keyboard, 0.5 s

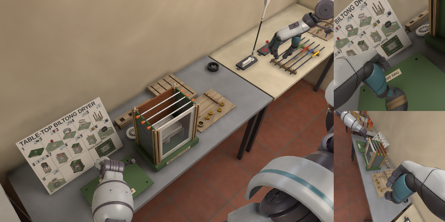R 514 808 1045, 0 100 -1, -100 0 10, 16, tips 21 39 153, 29 76 154, 5 76 154. L -282 1245 676, 0 100 -1, 66 -1 -75, 63, tips 22 -15 153, 30 -99 155, 6 -99 154. Base. Camera 1241, 0 75 66, 100 0 0

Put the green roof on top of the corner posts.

R> a119 f12 s32 i1 e8 j2 L> a1 r57 x14
